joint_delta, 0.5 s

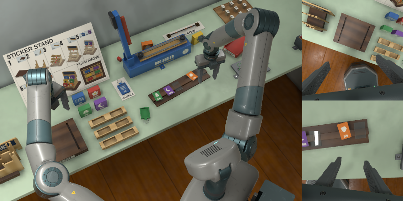R joints -18 137 -35 112 -42 33 26, 384 -617 87, -1 0 -100, -62 -78 0, 62. L joints 111 8 -91 57 -73 103 -130, 707 33 316, 0 0 -100, 0 -100 0, 128. Torso joints 626. Base. Camera -68 513 1692, 31 -46 -83, -83 -55 -1

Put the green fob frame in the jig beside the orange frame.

R410533713556386512822500 B500500500
